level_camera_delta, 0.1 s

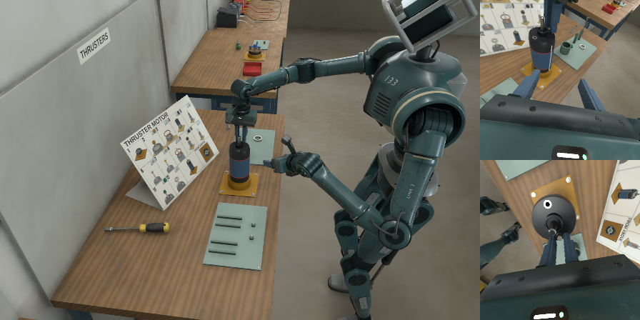R 5 786 1183, -1 100 0, -97 -1 24, 15. L 131 775 1031, -37 50 78, 90 1 43, 75. Base. Camera 990, 0 60 80, 100 0 0

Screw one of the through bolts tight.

R498500499500446499500 L500500500 B500500500
